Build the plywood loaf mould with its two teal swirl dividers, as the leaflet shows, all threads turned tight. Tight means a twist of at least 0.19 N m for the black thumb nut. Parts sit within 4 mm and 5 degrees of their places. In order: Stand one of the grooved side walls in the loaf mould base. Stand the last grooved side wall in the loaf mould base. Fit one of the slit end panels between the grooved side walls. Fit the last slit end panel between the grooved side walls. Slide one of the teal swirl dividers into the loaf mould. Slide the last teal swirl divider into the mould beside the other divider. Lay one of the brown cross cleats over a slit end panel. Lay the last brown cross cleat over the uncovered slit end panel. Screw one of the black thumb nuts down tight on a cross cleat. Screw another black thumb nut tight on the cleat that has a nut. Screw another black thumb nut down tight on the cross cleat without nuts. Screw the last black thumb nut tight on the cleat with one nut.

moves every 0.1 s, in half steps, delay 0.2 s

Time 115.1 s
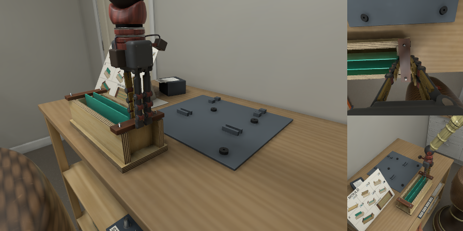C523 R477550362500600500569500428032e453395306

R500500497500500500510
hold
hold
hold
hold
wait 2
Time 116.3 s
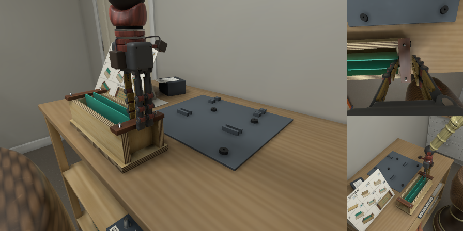C523 R477550362500600500569500428042e453395306

R538458498500508500500
R566478501500514500500
R590498502500520500500
R606510501500524500500
R612524500500524500500
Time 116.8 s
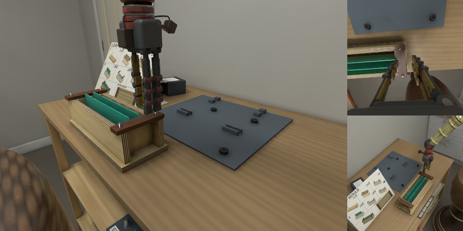C523 R485540363500600501565500424042e454391301

R607544499498522499500
R603560498500522497500
R602564500500522497500
R593560499502520497500
R580550499502516497500
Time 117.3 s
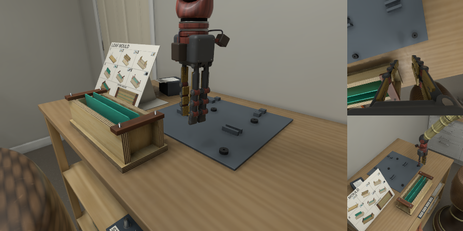C523 R513550363499600500548500412042e471400310

R560536497500512497500
R538522498500510497500
R523514499
R514508498501504498500
R508502496501502498500
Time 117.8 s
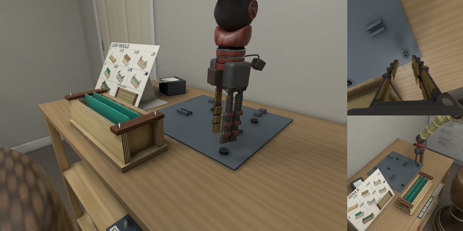C523 R532562363499600500535500406042e485411315

R502500497
hold
hold
hold
R500512497
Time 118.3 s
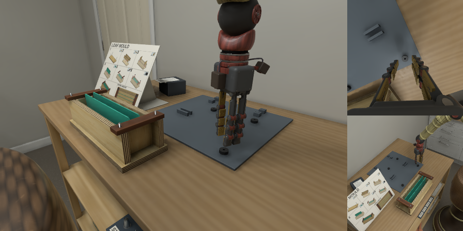C523 R534564363500600500533500406042e486412316

R497530498
R497544498
R500542500
R500532497
R498518496
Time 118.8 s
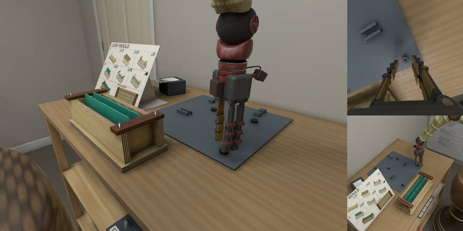C523 R533569364500600500533500406042e488416318

R498506496
hold
hold
R500498497500500500460
R500498497500500500460
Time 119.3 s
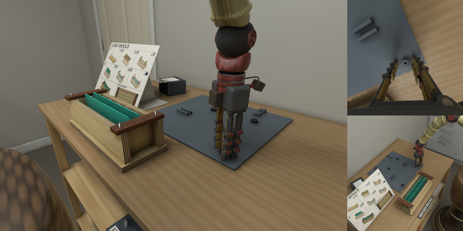C523 R533575364500600500533500406042e490419320

R500498497500500500460
hold
hold
R501498498501500498463
hold
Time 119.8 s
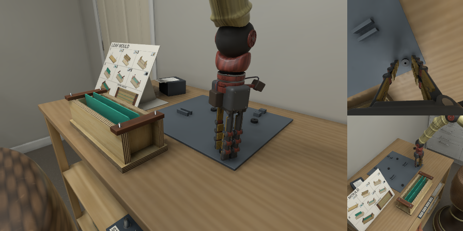C523 R533575364500600500533500406037e490419320

hold
hold
R500498497
hold
hold
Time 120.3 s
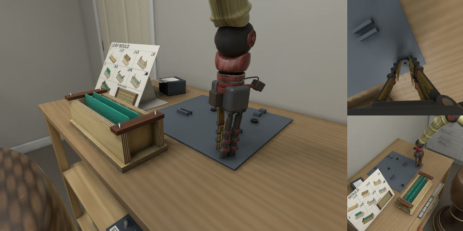C523 R533575364501600500533500406024e490419320

R500476497
R498454496
R498428496
R489418495
R467424491499502502500
R439442488499506502500
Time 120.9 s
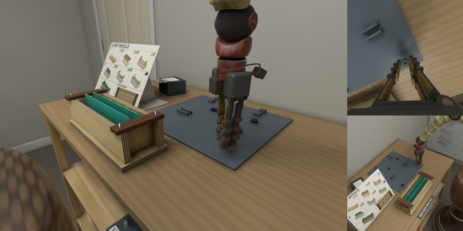C523 R533565363501600501533500406024e487414317

R413454483499508502500
R395454480500508503500
R387454479500508503500
R385454478500508503500
R385458478499508502500
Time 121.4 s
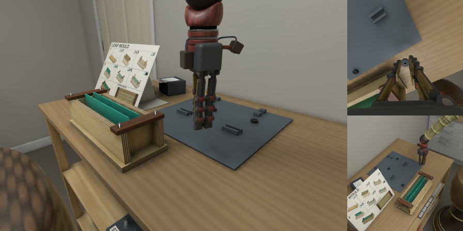C523 R513550360501600501528500404024e472400309

R384462479499508502500
R381472480500510503500
R382480478499510504500
R394488479499508504500
R411494482500506503500
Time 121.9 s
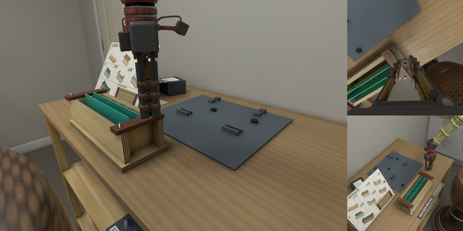C523 R482541356502600501520500402024e453390297

R437500488500504503500
R459502492500504503500
R476502495
R486500495
R494498495
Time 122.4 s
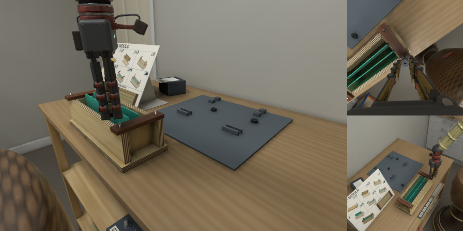C523 R464541353501600500515500401024e444388292

hold
hold
hold
R512502501500496500500
R520508503500492500500
R520510503500492500500
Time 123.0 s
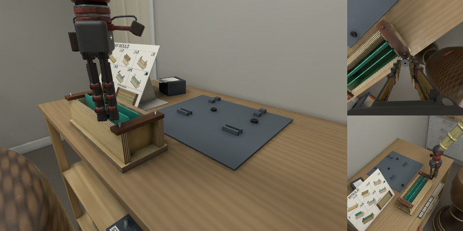C523 R463541352500600500515500401024e444388291

R514508501500494500500
R507506498500496500500
R502506497500496500500
R500506497501484498500
R500504497501466498500
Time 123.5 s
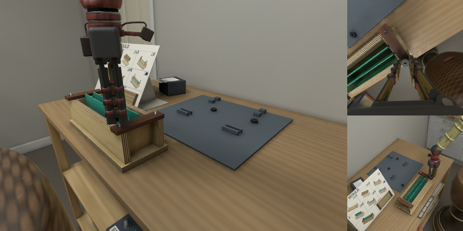C523 R467544354500600500521500402024e446389295

R501504496500444500500
R501504496500424500500
R501504496500408500500
R501502496500408500500
R500498497500440500500
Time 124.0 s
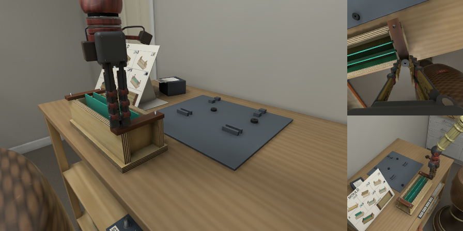C523 R467546353500600500556500417024e447390296

R500496497500476500500
hold
hold
R500500497
R500504497500508500500
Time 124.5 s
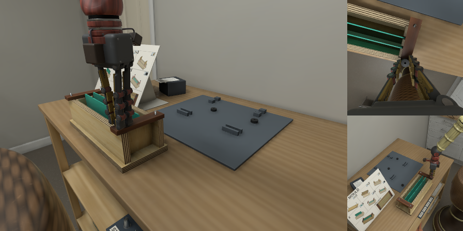C523 R467546353500600500587500450024e447390297

R498504499500550500500
R498502499502596501500
R499502502502620501500
R499502502502624501500
R499502502502624501500
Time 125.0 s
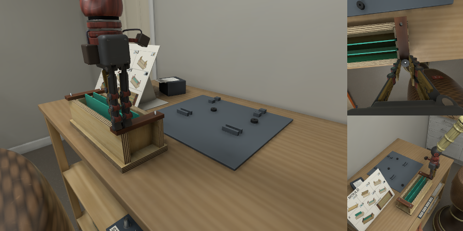C523 R467547353500600500556500417024e447391298

R499502502502624501500
R500502500502626501500
R500502500502626501500
R500502500502624501500
R500502500502624501500
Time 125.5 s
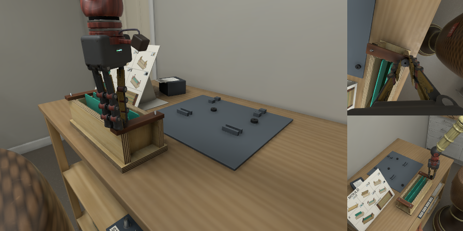C523 R467547353500600499449500414024e447391298

R502502501502626501500
R502502501503626500500
R500502500503626500500
R501502498503624500500
R501502498502624501500
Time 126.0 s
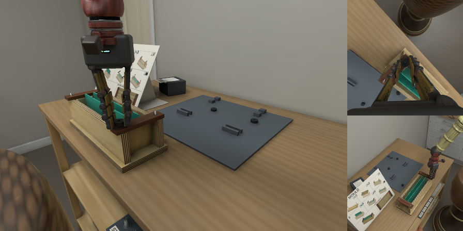C523 R468547354500600499400500508024e448391299

R501502498502626501500
R501502498502626501500
R501502498503624500500
R501502498501624498500
R501502498500626500500
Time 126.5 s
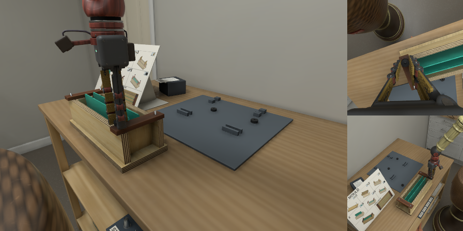C523 R468547353500600500464500593024e448391298

R500502497502626501500
R500502497502626501500
R498502499500624500500
R498502499500624500500
R498500499500624500500
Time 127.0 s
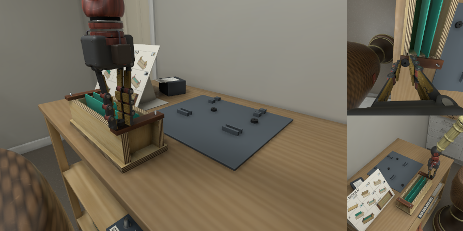C523 R468547353500600500569500572024e448391298

R498500499502618501500
R498500499503576500500
R498500499501530498500
R500500497500506500500
hold
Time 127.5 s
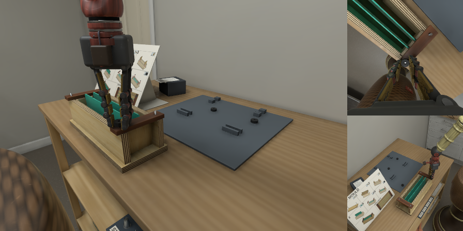C523 R467547353500600500600500492024e447390298

hold
R500500497500500500510
hold
hold
hold
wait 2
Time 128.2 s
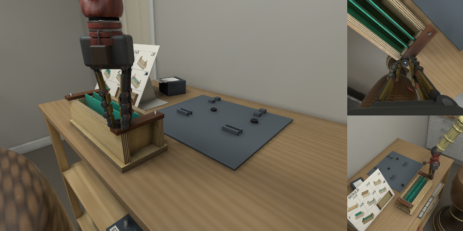C523 R468547353500600500600500491024e447390298

R500498497
hold
R500496497502492501500
R500496497500450500500
R500496497500406500500
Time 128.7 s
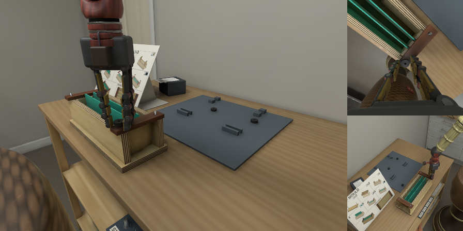C523 R467548353500600500600500492034e448391298

R500496497500382500500
R501496498501378498500
R501496498501378498500
R500496497500378500500
R500496497500378500500
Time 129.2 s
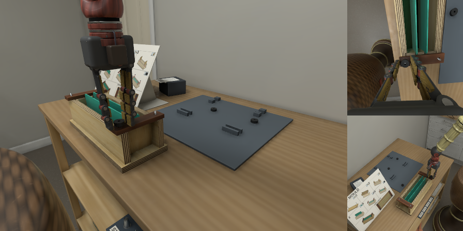C523 R468547353500600500569500573034e447390298

R500496497500376500500
R500496497500376500500
R500496497500378500500
R500496497501378498500
R500496497501378498500
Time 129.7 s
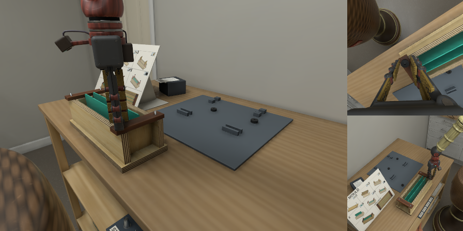C523 R467547353500600500464500593034e447390298

R501496496498378499500
R501496498498378499500
R501496498500376500500
R500496497500376500500
R500496497501378498500
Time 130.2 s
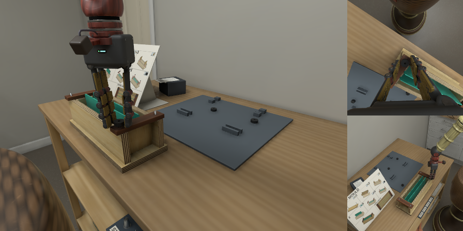C523 R468547353500600500400500509034e447390298

R500496497501378498500
R500496497500378500500e501504498
R500496497500378500500
R500496497500378500500
R500494497501376498500
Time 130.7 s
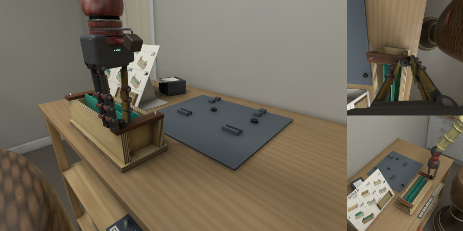C523 R468547353500600500448500414034e447390298

R500496497501376498500
R500496497500378500500
R500496497498378499500
R501496498501386498500
R500496497500428500500
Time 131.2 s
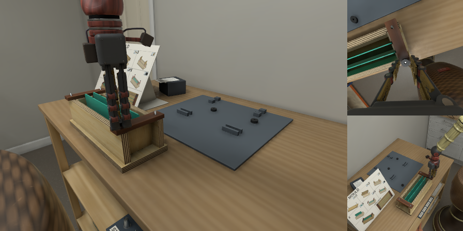C523 R467546353500600500554500416034e447390297

R501496496500472500500
hold
R500498497
hold
hold
R500496497500500500466
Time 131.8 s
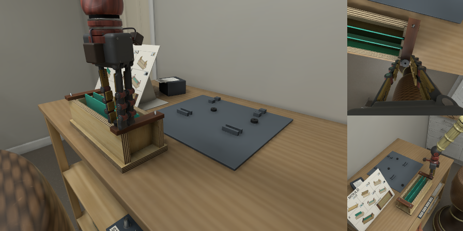C523 R468546354500600500585500447034e447390297

hold
hold
hold
hold
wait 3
R500498497500528500500
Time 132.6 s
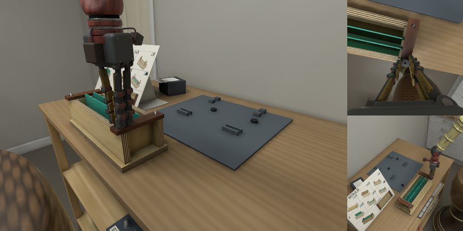C523 R468546353500600500585500447024e447390297

R500498497502576501500
R500498497502610501500
R500498497502622501500
R498498499502622501500
R498498499502624501500
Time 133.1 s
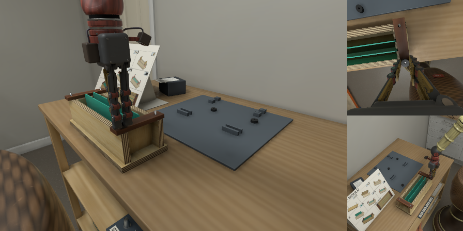C523 R468546353500600500552500415024e447390297

R498498499502624501500
R498498499502624501500
R498498499502624501500
R498498499502624501500
R498498499502622501500
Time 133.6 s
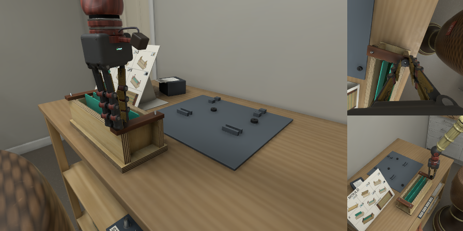C523 R468546353500600500446500416024e447390297

R497498500502622501500
R497498500502624501500
R497498500503624500500
R499498502503624500500
R500498500502624501500
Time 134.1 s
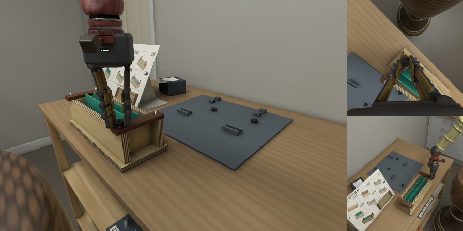C523 R468546353500600499401500512024e447390297

R500498500502624501500
R500498500503624500500
R500498500503624500500
R500498500503624500500
R500498500502624501500
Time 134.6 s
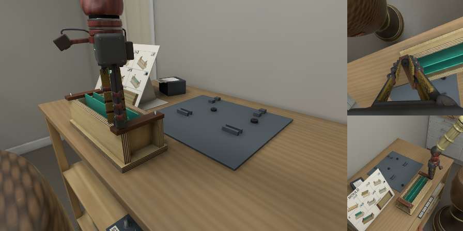C523 R467546353500600499468501595024e447390297

R500498500503624500500
R500498500503624500500
R501498498503624500500
R501498498503624500500
R501498498502622501500
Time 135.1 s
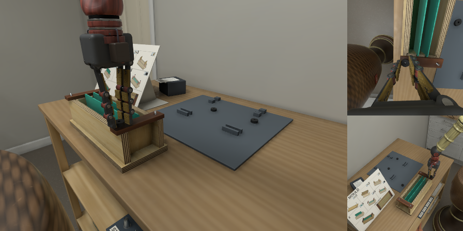C523 R467546353500600499572500569024e447390298

R501496498500596500500
R500496497500550500500
hold
hold
R500496497500498500510
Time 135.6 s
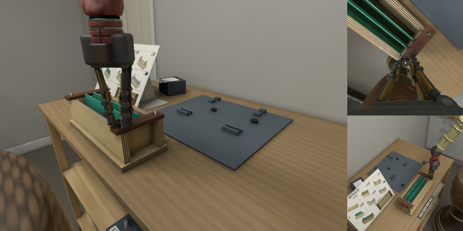C523 R468546353500600500599500488024e447390297

hold
hold
hold
R500498497
hold
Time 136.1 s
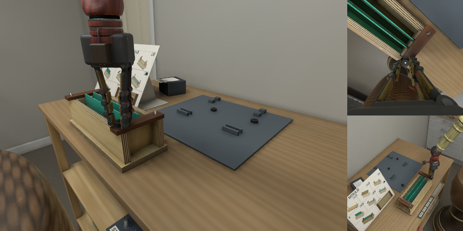C523 R468546354500600500599500488026e447390297

R500498497501492498500
R500496497501450498500
R500496497500406500500
R501496496500382500500
R501498496500378500500
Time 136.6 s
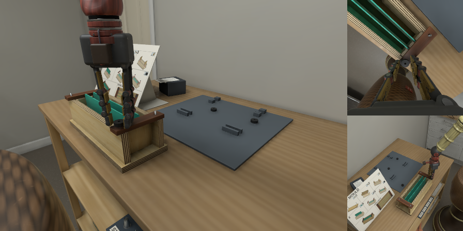C523 R467546354500600500600500502034e447390297

R500498497500376500500
R500498497500376500500
R500496497500376500500
R500496497500376500500
R500496497500376500500
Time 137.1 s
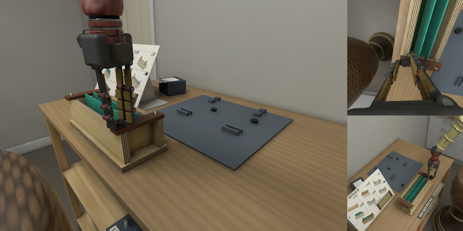C523 R468546354500600500543500590034e447390297

R500498497501378498500
R500498497501378498500
R501496496498376499500
R500496497498376499500
R500498497500376500500
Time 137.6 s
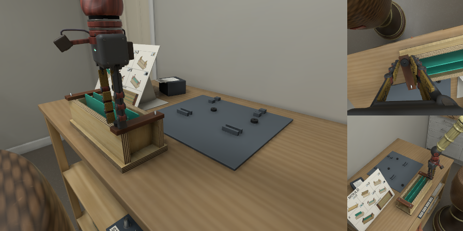C523 R467546354500600500438500578034e447390297

R500498497500378500500
R501496496500378500500
R500496497500376500500
R500498497501376498500
R500498497501376498500
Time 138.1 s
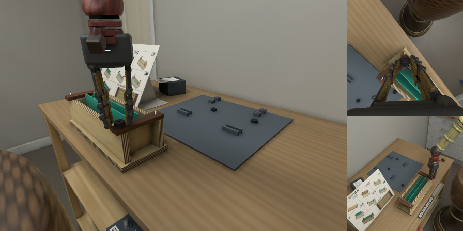C523 R468546354500600500403500478034e447390297

R500496497500376500500
R500496497500378500500
R500498497500378500500
R500498497501376498500
R500496497501376498500
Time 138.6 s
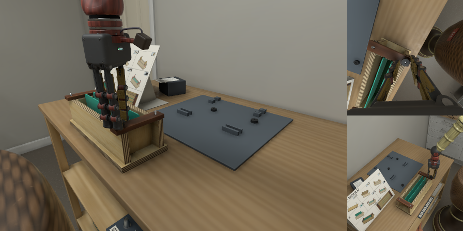C523 R467546354500600500478500402034e447390297

R501496496500376500500
R501496496500384500500
R500498497500426500500
hold
hold
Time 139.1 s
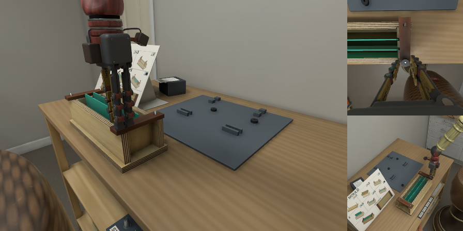C523 R468546353500600500578500437034e447390297

R500496497
R500496497500500500466
hold
hold
hold
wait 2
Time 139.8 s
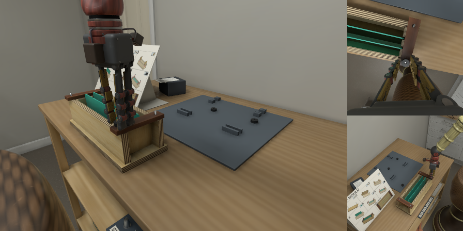C523 R467546354500600500585500447034e447390297

hold
hold
R500496497501508498500
R500496497501550498500
R500496497502596501500
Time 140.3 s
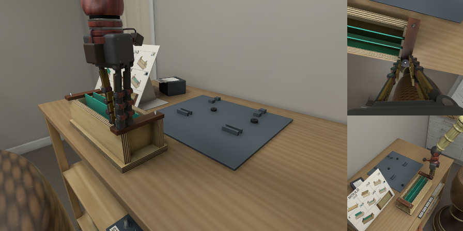C523 R468546353500600500585500447024e447390298

R500496497502620501500
R500496497502624501500
R500496497502624501500
R498496499502624501500
R498496499502622501500
